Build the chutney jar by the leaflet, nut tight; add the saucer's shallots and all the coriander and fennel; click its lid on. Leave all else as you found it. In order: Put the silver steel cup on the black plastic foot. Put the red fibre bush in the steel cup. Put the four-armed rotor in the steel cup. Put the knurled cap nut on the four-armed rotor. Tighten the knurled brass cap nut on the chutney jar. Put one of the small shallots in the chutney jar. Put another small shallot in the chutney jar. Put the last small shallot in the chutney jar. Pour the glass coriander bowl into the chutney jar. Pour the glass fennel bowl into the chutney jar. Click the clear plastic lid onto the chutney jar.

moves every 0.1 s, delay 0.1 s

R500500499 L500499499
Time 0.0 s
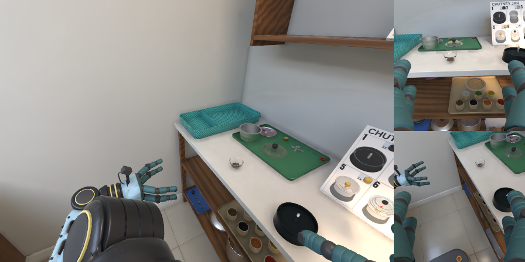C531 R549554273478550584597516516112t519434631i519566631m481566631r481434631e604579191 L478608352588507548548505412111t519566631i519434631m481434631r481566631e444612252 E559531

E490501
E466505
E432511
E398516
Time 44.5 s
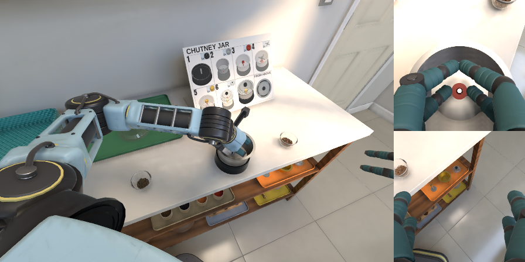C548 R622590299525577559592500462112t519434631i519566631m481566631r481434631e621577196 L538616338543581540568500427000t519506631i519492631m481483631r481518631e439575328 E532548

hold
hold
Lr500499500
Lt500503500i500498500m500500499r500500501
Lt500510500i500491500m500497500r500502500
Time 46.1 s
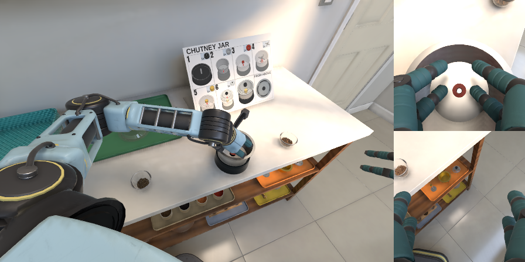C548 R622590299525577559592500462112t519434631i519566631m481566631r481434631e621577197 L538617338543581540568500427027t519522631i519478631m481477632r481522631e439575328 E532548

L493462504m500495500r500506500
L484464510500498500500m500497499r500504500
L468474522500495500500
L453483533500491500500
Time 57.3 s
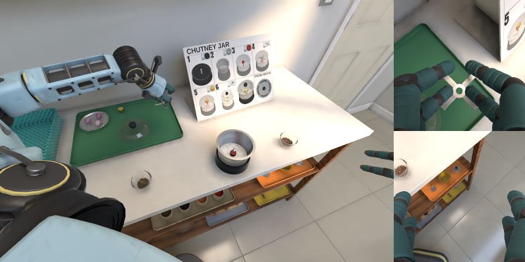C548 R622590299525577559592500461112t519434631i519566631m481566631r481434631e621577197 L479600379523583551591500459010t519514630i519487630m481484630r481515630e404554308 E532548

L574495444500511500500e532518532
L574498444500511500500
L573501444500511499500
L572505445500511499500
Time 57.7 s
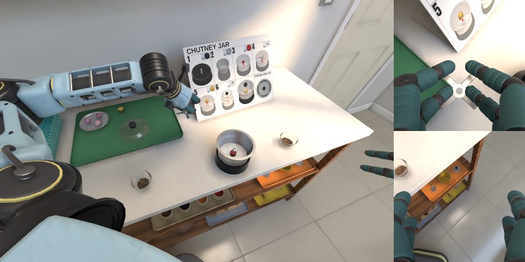C548 R622590299525577559592500461112t519434631i519566631m481566631r481434631e621577197 L499598364528583548587500450010t519514630i519487630m481484630r481515630e411559316 E532548

L572509445500511499500
L570513447500511500500
L565515450500510499500
L552515459
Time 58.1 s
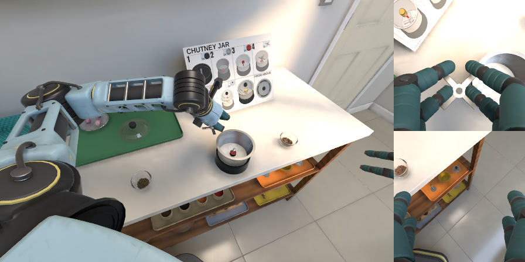C548 R622590299525577559592500461112t519434631i519566631m481566631r481434631e621577197 L524602346534583544580500440010t519514630i519487630m481484630r481515630e432568328 E532548

L537513470
L521508482
hold
hold
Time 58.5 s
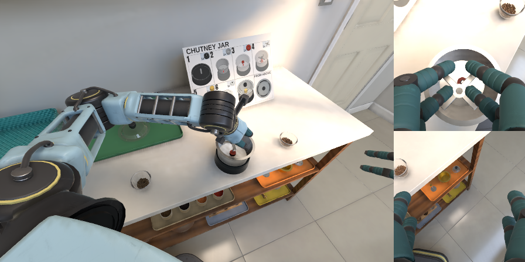C548 R622590299525577559592500461112t519434631i519566631m481566631r481434631e621577196 L536605337536583543577500436010t519514630i519487630m481484630r481515630e442572330 E532548

L500500498
hold
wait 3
L498500500
hold
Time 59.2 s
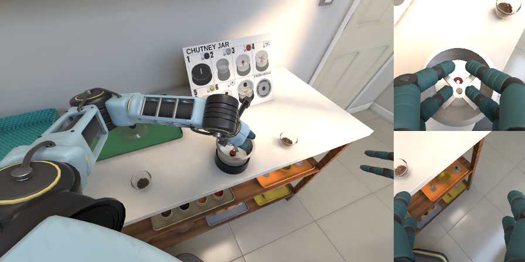C548 R622590299525577559592500462112t519434631i519566631m481566631r481434631e621577196 L536606336537583543577499436010t519514630i519487630m481484630r481515630e442573330 E532548

hold
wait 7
L499500500
L502506503
L504514506
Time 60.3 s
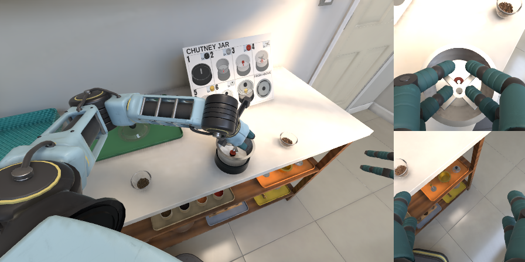C548 R622590299525577559592500462112t519434631i519566631m481566631r481434631e621577196 L536606337537583543577499436010t519514630i519487630m481484630r481515630e442573330 E532548

L505521507
L503524505
L501524503500500500500
L499522500
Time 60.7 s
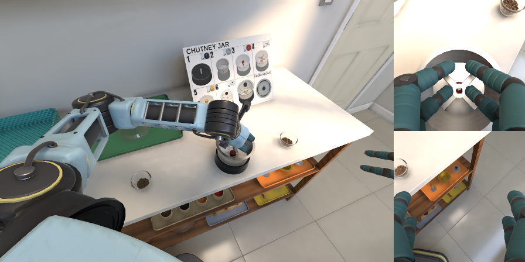C548 R622590299525577559592500462112t519434631i519566631m481566631r481434631e621577196 L538612338536583543577499436010t519514630i519487630m481484630r481515630e443574329 E532548

L499516499
L499509499
hold
hold
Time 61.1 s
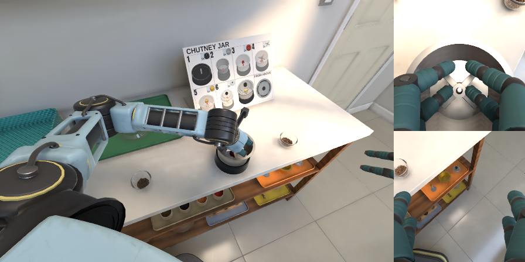C548 R622590299525577559592500462112t519434631i519566631m481566631r481434631e621577196 L538617339536583543577499436010t519514630i519487630m481484630r481515630e442577328 E532548

hold
hold
hold
hold
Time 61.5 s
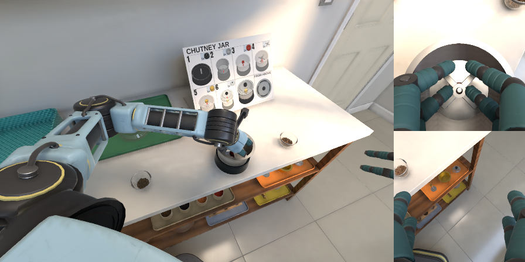C548 R622590299525577559592500462112t519434631i519566631m481566631r481434631e621577196 L538617339536583543577499436010t519514630i519487630m481485630r481515630e442577328 E532548

hold
Lt500501500i500499500m500501500r500498500
Lt500504501i500495501m500498501r500502501
Lt500505501i500493502m500496501r500504501
Li500494501m500496501r500505500
hold
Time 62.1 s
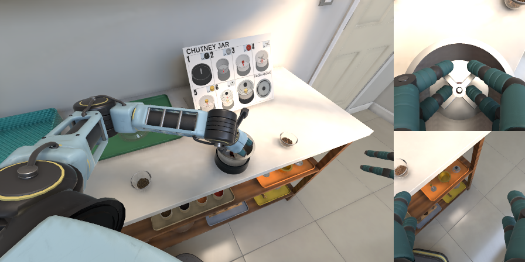C548 R622590299525577559592500462112t519434631i519566631m481566631r481434631e621577196 L538617339536583543577499436019t519518631i519483631m481482631r481517631e442577328 E532548

Lt500501500i500498500m500498500r500502500
hold
hold
L499484499
L498470500t500506500i500494500m500494500r500506500
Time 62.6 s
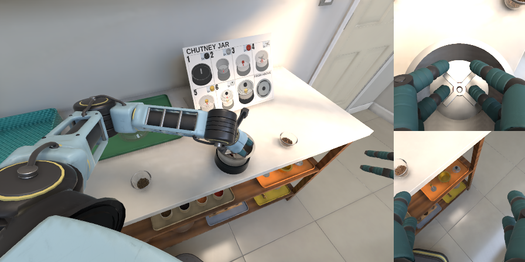C548 R622590299525577559592500462112t519434631i519566631m481566631r481434631e621577196 L538617339536583543577499436023t519520631i519480631m481480631r481520631e442576328 E532548

L492462504t500510500i500490500m500490500r500509500
L482464509500498500500
L465473519500494500500
L447483528500489500500m500498500
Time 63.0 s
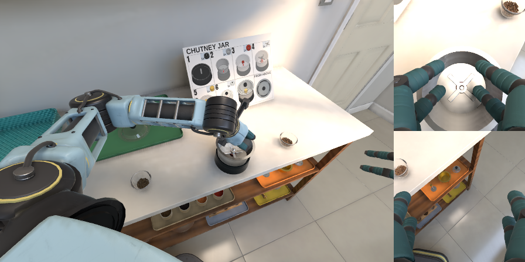C548 R622590299525577559592500462112t519434631i519566631m481566631r481434631e621577196 L536608340536583543577499436038t519528631i519473631m481473631r481527631e441573329 E532548

L434492535501485500500
L427497539501482500500
L424501540501481500500
L423503540501481501500
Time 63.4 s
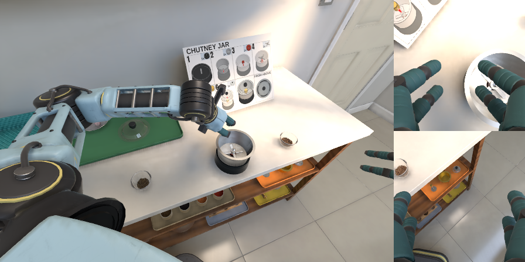C548 R622590299525577559592500462112t519434631i519566631m481566631r481434631e621577196 L519604349531582547585499447042t519530631i519470631m481471631r481529631e426568325 E532548

L423505540501481501500
L424506540501481501500
L424507540501481500500
L424508540501482500500
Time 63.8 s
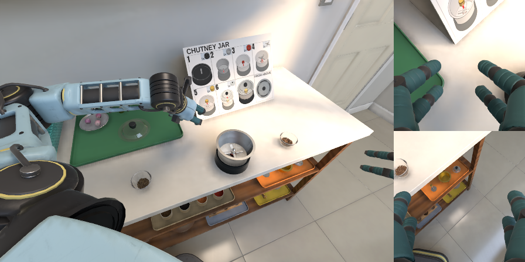C548 R622590299525577559592500462112t519434631i519566631m481566631r481434631e621577196 L493606364519582554594499467043t519530631i519470631m481471631r481529631e407558312 E532548

L423509540501482500500
L423509539501481501500
L423509539501481501500
L424510539501481501500e490492486
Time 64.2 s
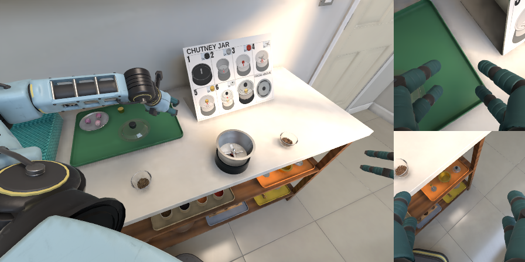C548 R622590299525577559592500462112t519434631i519566631m481566631r481434631e621577197 L469609376509582557599499486043t519530631i519470631m481471631r481529631e400551304 E532548

L424510539501481501500
L424511539501481500500
L424511539501481501500
L424512539501482501500
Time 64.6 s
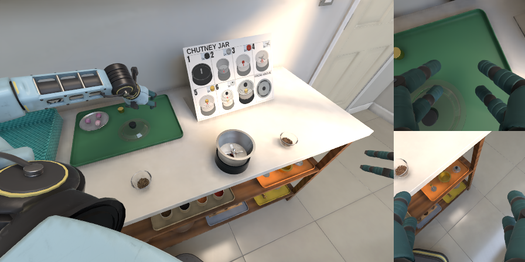C548 R622590299525577559592500462112t519434631i519566631m481566631r481434631e621577197 L449612387499582558600500503043t519530631i519470631m481471631r481529631e398550301 E532548

L427512537502483501500
L433512535502486501500
L446510527501490501500
L461507519
